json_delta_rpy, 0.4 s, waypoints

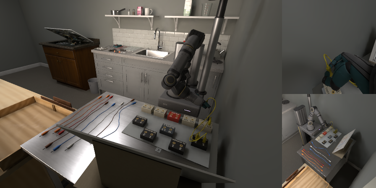R 351 211 250, -60 58 -55, 71 70 -3, 1, tips 15 29 90, 16 47 91, 6 38 52. Base. Camera 1004 188 621, -78 -40 -49, -47 88 1

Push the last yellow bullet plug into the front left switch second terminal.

{"arm": {"position": {"x": -7.4, "y": 9.7, "z": -74.0}, "rotation": {"roll": 3.3, "pitch": 1.8, "yaw": 0.5}, "grip": 0.00, "thumb": {"thumb_x": 2.0, "thumb_y": 9.9, "thumb_z": -5.0}, "index": {"index_x": 2.1, "index_y": -8.9, "index_z": -4.0}, "middle": {"middle_x": 0.0, "middle_y": 0.1, "middle_z": 0.9}}, "base": {"forward": 0.0, "left": 0.4, "turn_left": 0.0}}
